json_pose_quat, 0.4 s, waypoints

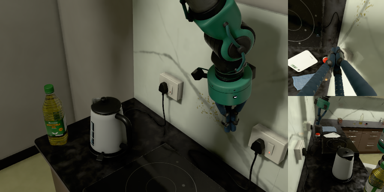R 792 125 239, 27 12 -96, 27 94 20, 2. Camera 359 -400 748, 28 79 -54, 95 -33 0
{"arm": {"position": [0.792, 0.125, 0.239], "rotation": [0.123, 0.150, 0.977, 0.083], "gripper": 0.002}}

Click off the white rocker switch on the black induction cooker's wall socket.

{"arm": {"position": [0.825, 0.049, 0.213], "rotation": [0.173, 0.203, 0.957, 0.111], "gripper": 0.000}}
